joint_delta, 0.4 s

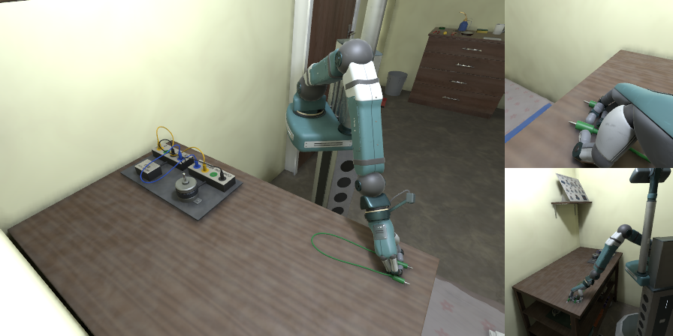R joints -98 51 98 -17 50, -71 661 -3, -50 28 -82, 49 87 -1, 5, tips 18 28 106, 19 54 108, 7 44 75. Torso joints 622. Base. Camera 327 1087 667, -2 -80 -60, -100 3 -2

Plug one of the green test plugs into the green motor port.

R500502500500501495t500508498i501495497m500500497 B500500500
